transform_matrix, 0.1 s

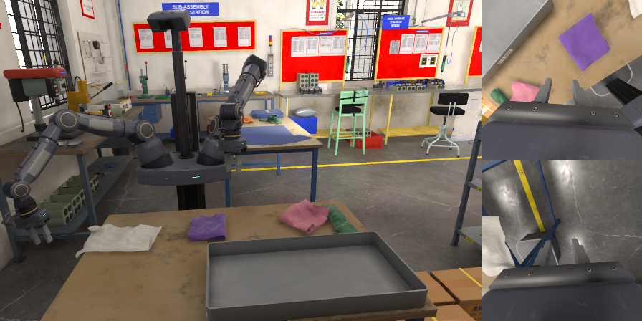R 469 -526 9, -3 19 -98, -14 -97 -18, 40. L 441 224 248, 14 0 -99, -70 -71 -10, 40. Base. Camera 1581 164 665, -95 7 -32, 9 100 -3
right matrix: 0.990 -0.140 -0.031 0.469 -0.132 -0.974 0.185 -0.526 -0.056 -0.179 -0.982 0.009; gripper: 0.040
left matrix: 0.705 -0.696 0.136 0.441 -0.703 -0.711 0.002 0.224 0.095 -0.096 -0.991 0.248; gripper: 0.040
base: 0.000 0.000 0.000

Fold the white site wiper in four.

right matrix: 0.991 -0.132 -0.004 0.471 -0.120 -0.914 0.388 -0.501 -0.055 -0.384 -0.922 0.026
left matrix: 0.705 -0.696 0.136 0.441 -0.703 -0.711 0.001 0.225 0.096 -0.096 -0.991 0.248
